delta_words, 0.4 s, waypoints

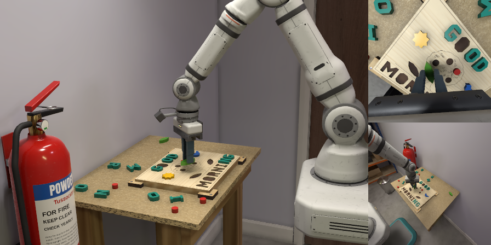R -3 515 1340, -1 100 0, -42 0 91, 18. Base. Camera 579, -1 29 96, 100 3 0

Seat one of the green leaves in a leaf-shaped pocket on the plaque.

R right 21 down 18 near 39 ccw 9 close 18 B500500500
